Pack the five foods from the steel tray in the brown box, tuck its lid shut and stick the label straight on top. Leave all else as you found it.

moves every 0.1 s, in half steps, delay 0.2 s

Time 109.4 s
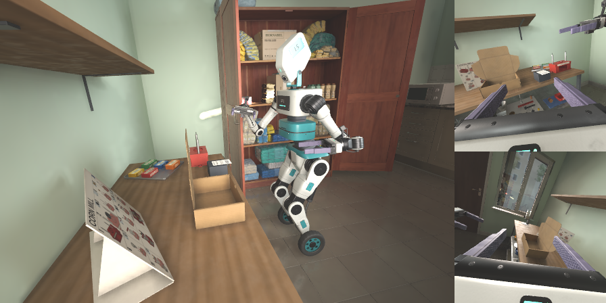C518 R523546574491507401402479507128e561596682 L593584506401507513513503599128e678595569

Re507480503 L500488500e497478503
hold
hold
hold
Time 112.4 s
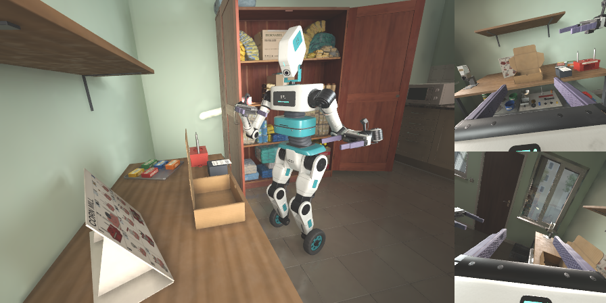C518 R536541533527507404406479472128e542592642 L626579495403507477477503597128e682587584

B559503570
B562504574
B563505575
R503500499 B564505575
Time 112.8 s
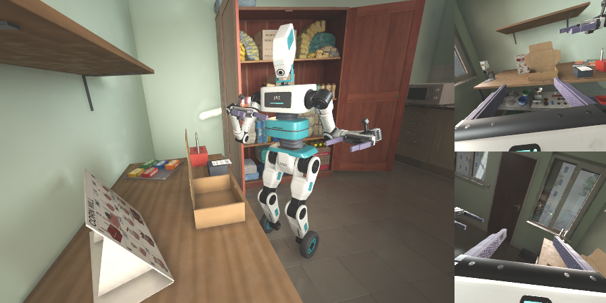C518 R534541504545507411414479454128e518592611 L630579484409507458458503591128e667587582

B563505574
L500500500 B560504572
B556503567
B551503560
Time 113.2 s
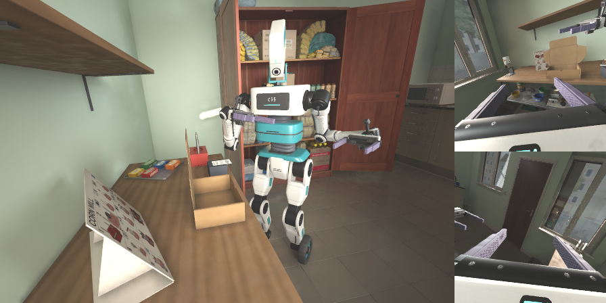C518 R539541473563507422425479437128e499592570 L636579473420507441441503580128e651587576

B544503553
L500500500 B537502545
B529501535
B520500524
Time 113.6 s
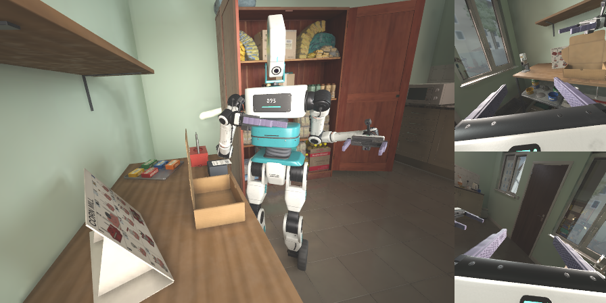C518 R549541445577507437439479423128e491592533 L644579464433507426426503567128e638587569

R497500501 B511500513
R497498503 L500498500
hold
hold
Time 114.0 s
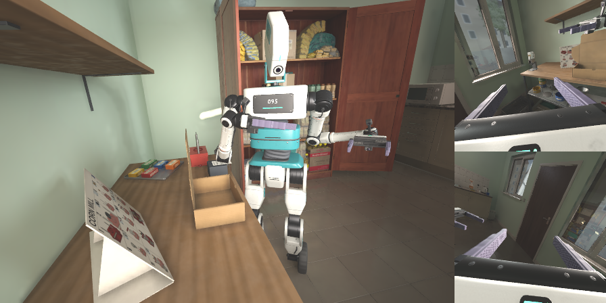C518 R556541431583507445447479418128e490592518 L649579461441507419419503559128e634587565

hold
L498502499
hold
hold
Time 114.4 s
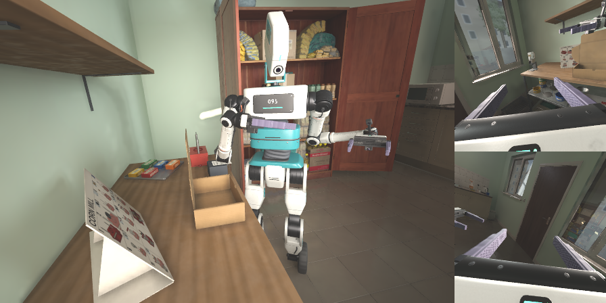C518 R555541432583507445447479418128e489592518 L649579461441507419419503559128e634587565

hold
R480504517516502504500
R459508537531504509500
R445510548540508513500
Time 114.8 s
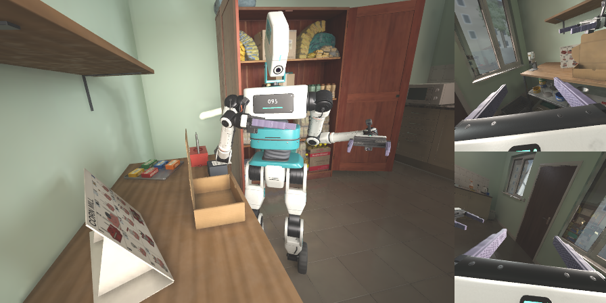C518 R555541432583508445447481417128e489592518 L649579460441507419419503559128e634587565

R440512555546510515500
R434512559546512515500e441456482
R433512561546514515500e445452481
R433512561545516517500e429438488
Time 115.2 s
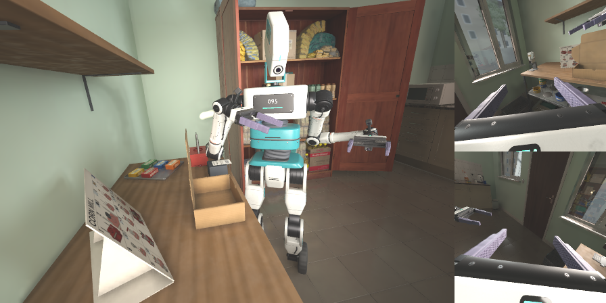C518 R542543444577534446442501419128e477586516 L649579460441507419419503559128e634587565

R433510561545518517500e403418503
R431510562544522519500e391404522
R428510563542524518500e398396535
R428510563540526519500e411396547
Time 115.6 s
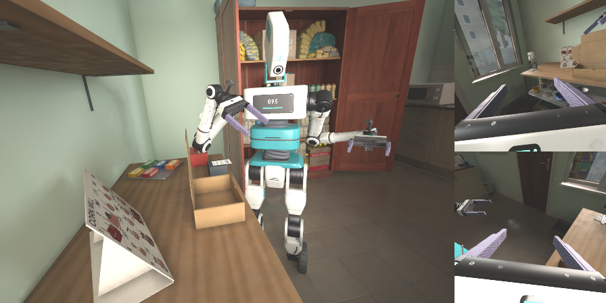C518 R527546457564560452430519431128e461573515 L649579460441507419419503559128e634588565

R427510565538528518500e424396557
R425510566536530517500e437400567
R421510569535532519500e451406570
R420510571533534520500e460414579
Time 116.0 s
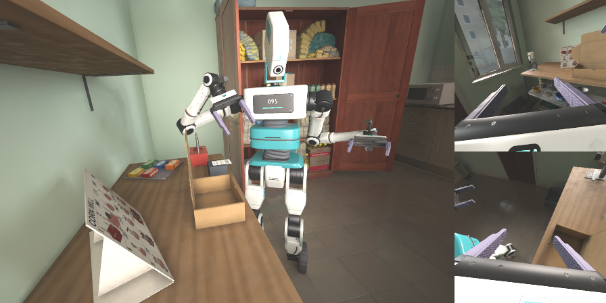C518 R511548472544581462414525456128e440550525 L649579460441507419419503559128e634587565

R418510572529536519500e471430583
R414512575525540519500e485450578
R412512576522542520500e490464580 Le499498502
R408514579520542519500e497476585
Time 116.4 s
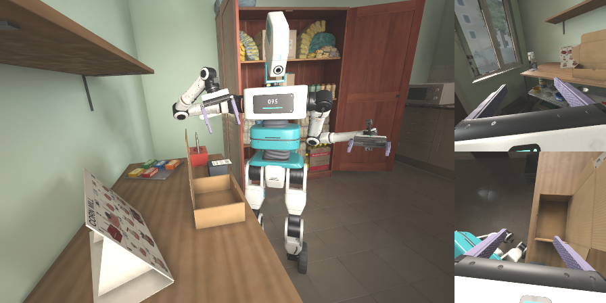C518 R495550485524593472404520483128e431531543 L649579460441507419419503559128e634588565

R405514582518544519500e503486597
R402516583513546516500
R402518585508546516500
R399522586506546516500
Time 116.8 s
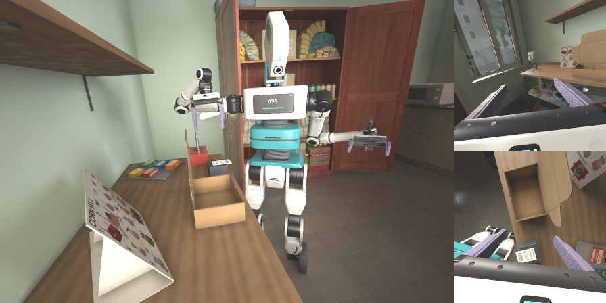C518 R471553505501599483403505523128e430526564 L649579460441507419419503559128e634587565

R399526586503548514500
R400532584501548513500e590456642
R401534582499548513497e598452619
R401538580499548513500e587466587
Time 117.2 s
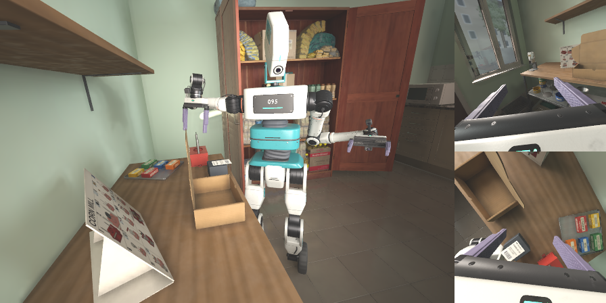C518 R449559524485598489418494556128e440522595 L649579460441507419419503559128e634587565

R403544576497548512500e571486562
R402550574494550510500
R403556570494550508500
R406562569494550508500
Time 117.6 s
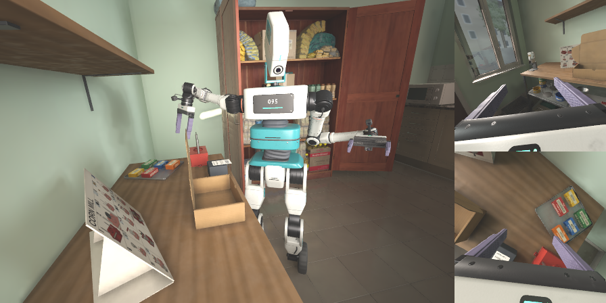C518 R430567540476597495441490580125e459515616 L649579460441507419419503559128e634587565

R407564567492550510500e515506511
R408566565492550510500e501512503
R409568562492550510500e489512495
R413564557492546510500e482514490
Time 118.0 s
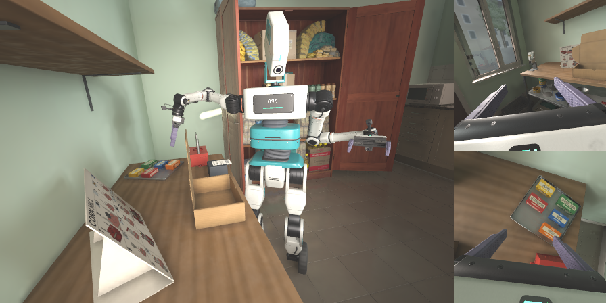C518 R406582558469595501481493598125e466514621 L649579460441507419419503559128e634587565

R422556552492540510500e482516490
R443542537494530508500
R464526519496518505500
R482512506498508504500
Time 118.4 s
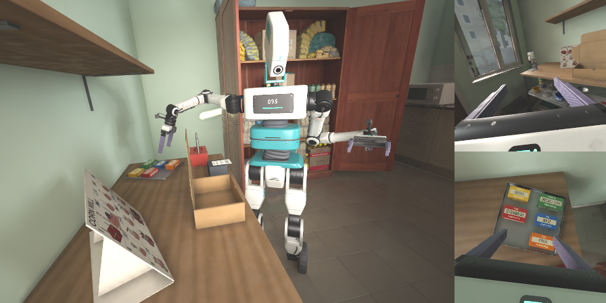C518 R390595570465593506512498599125e464517620 L648579460441507419419503559128e634587565

R494502500
hold
hold
R514514512499500497500
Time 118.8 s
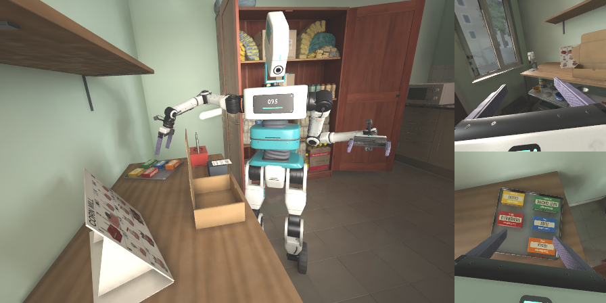C518 R385598573463593508520500598125e462518619 L649579460441507419419503559128e634587565

R531530528500500496500
R544540540500500496500
R549544544498500495503e543502527
R541538537498498495500e536508522
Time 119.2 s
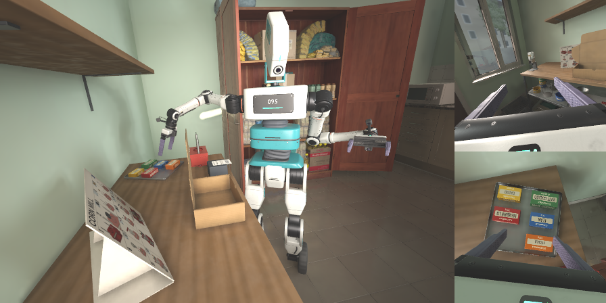C518 R390602577465593508520500598125e465518621 L649579461441507419419503559128e634587565

R529526525
R514512512501500498500
hold
hold
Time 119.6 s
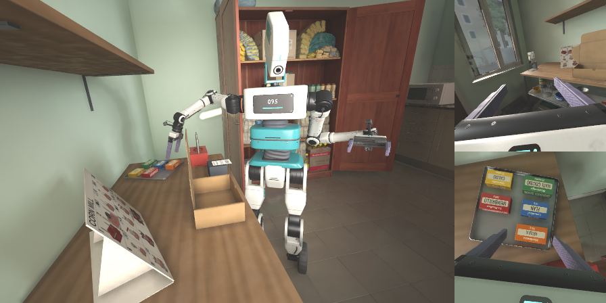C518 R397609584467594506519500598125e472518625 L649579461441507419419503559128e634587565

hold
hold
hold
R497524501
R493548501
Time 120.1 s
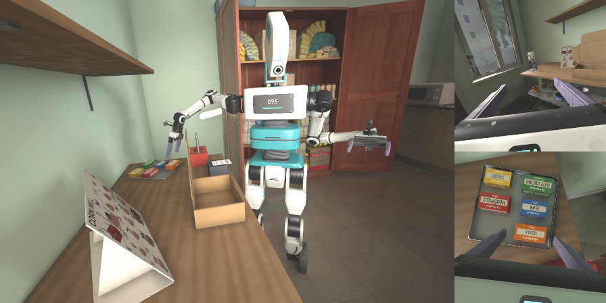C518 R398610584468594507520500598128e472518625 L649579460441507419419503559128e634587565

R490558502
R492558503500500500497
R495552502e485524494
R495542502
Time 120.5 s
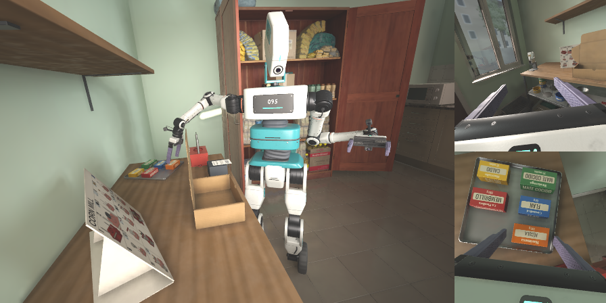C518 R397620585468595507520500598128e469521624 L648579460441507419419503559128e634587565

R496522500
R500506500500500500497
R500500500500500500497
R500498500500500500497
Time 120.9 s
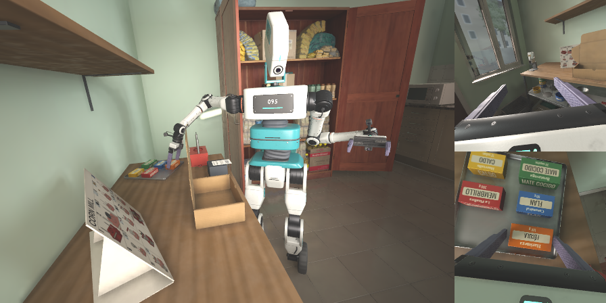C518 R395627585468595507520500598125e466525622 L648579461441507419419503559128e634587565

R500500500500500500497
R500500500500500500497
R500500500500500500497
R500500500500500500497
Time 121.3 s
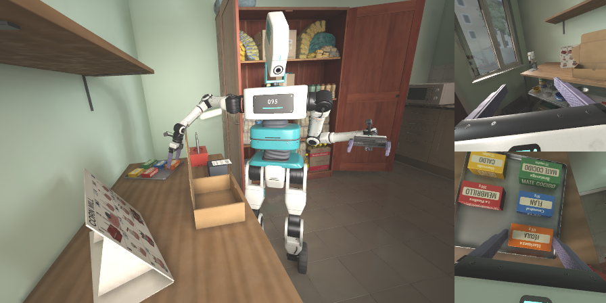C518 R396627585468595507520500598118e466525622 L649579460441507419419503559128e634587565

R500500500500500500497
R500500500500500500497
R500500500500500500497
R500500500500500500497
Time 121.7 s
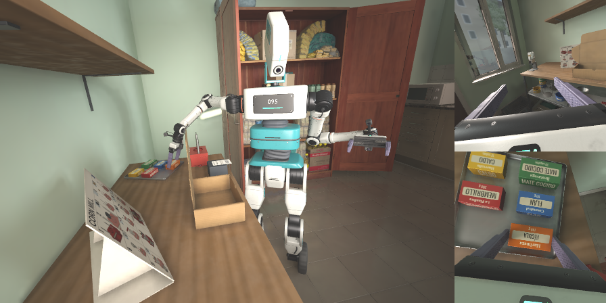C518 R396627585468594507520500598113e466525622 L649579460441507419419503559128e634587565

R500500500500500500497
hold
R500500500500500500497
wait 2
R500500500500500500497
hold
R503484499
R504456500
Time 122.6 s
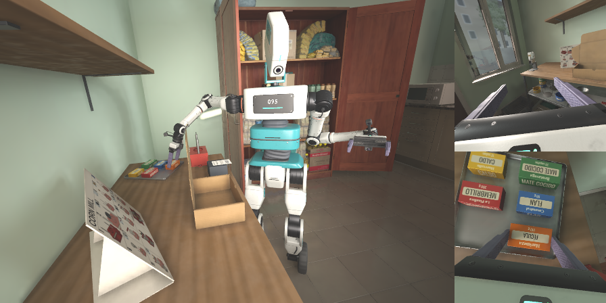C518 R396627585468594507520500598109e466525622 L649579460441507419419503559128e634587565

R509434495
R517424485501496498500e522474509
R528428470504488495500e514476504
R541438450508482492500e498476495
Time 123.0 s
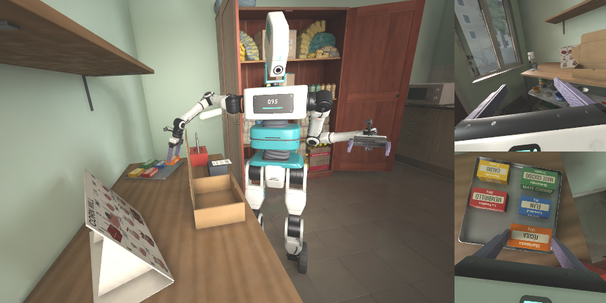C518 R397617584468595507519499598109e469521624 L649579461441507419419503559128e634587565

R554450429511474489500e480482485
R564458414512466486500e466486477
R570462406512464486500e455490468
R574466401511462485500e448496463
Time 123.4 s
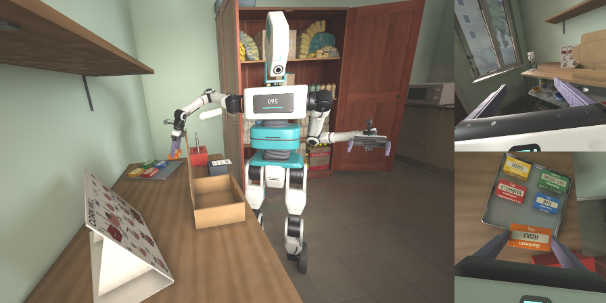C518 R407603571473596508502492600109e469516623 L649579461441507419419503559128e634587565

R577470400509462484500e442508458
R579474401506464485500e439518455
R580476401501464487500
R582476402498464488500
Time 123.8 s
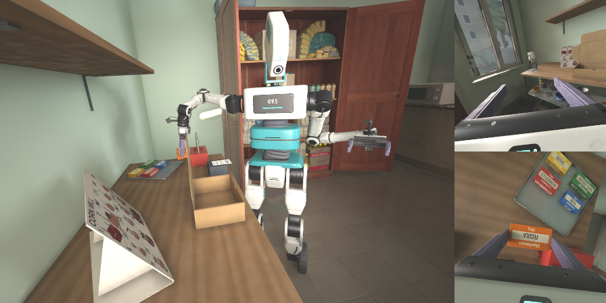C518 R424596549481598510472485595109e458515615 L649579460441507419419503559128e634587565

R584478403498464488500
R584480403498466490500
R584482403495466491500
R584482403492464492500
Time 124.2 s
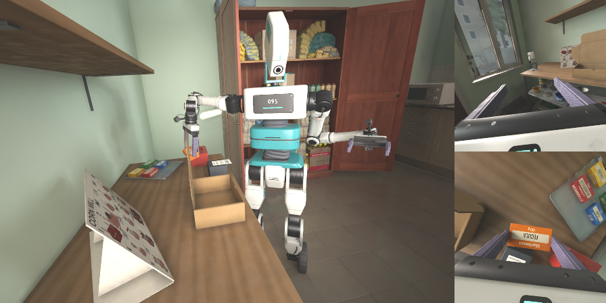C518 R443591528487599506446488583109e444520601 L649579461441507419419503559128e634587565

R581484400492464494500
R576486395492464494500
R571490389490462494500e480524372
R564494384489460495500e493520378
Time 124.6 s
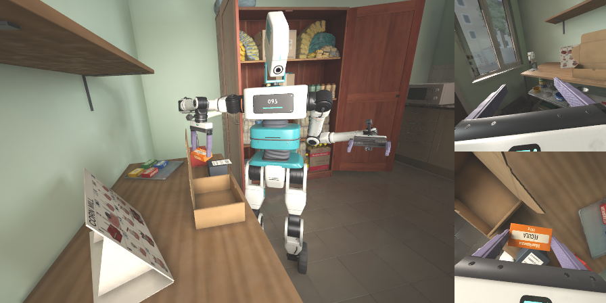C518 R459587509491600499427494568109e432527576 L649579461441507419419503559128e634587565

R554496382486456496500e507520386
R547502379486456498500e511520402
R537508375483456499500e517516412
R526512370483454499500
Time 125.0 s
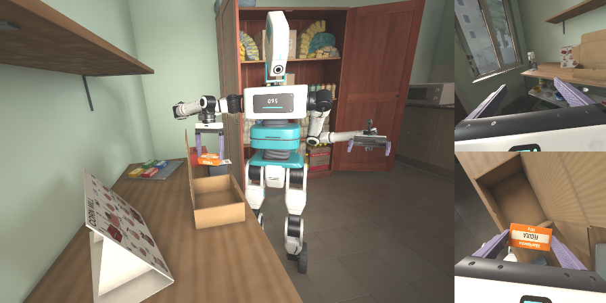C518 R475586480497599488408502539109e430533548 L649579460441507419419503559128e634587565

R517518371484454502500
R512530377483456504500
R510540394483462504500
R507548416485472505500
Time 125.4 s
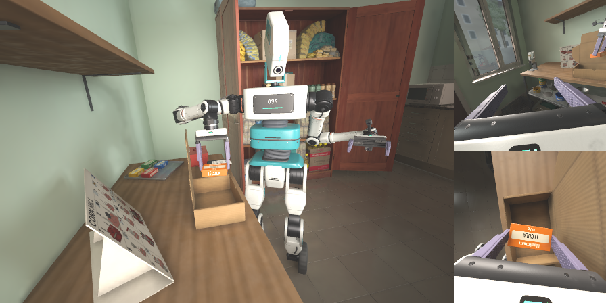C518 R481589451503597477400504504109e436537529 L649579460441507419419503559128e634587565

R503556441488480504500
R502562460490486502500
R497568475495492502500
R496574490
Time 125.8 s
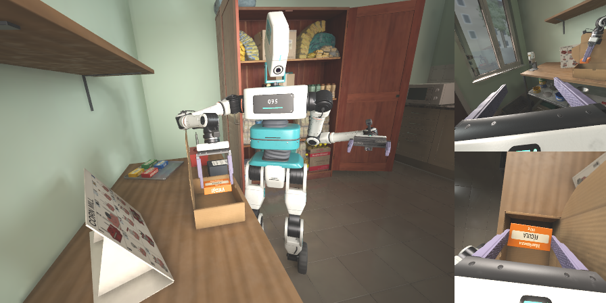C518 R483600435506595470401501484109e441542520 L649579460441507419419503559128e634587565

R499576497
R499574502498500499500
R497566501
R498554499
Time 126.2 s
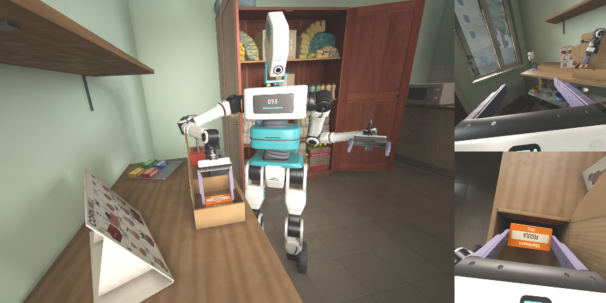C518 R483617432506595469402500481109e443549519 L649579460441507419419503559128e634587565

R500536500500500500512
hold
R500502500
hold
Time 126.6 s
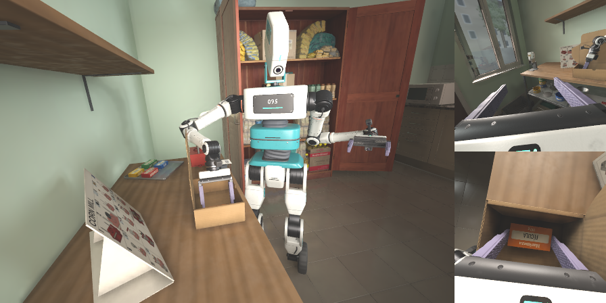C518 R483627432506595468402500481109e444554520 L649579460441507419419503559128e634587565

hold
hold
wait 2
R499470502
R500438506e486468503
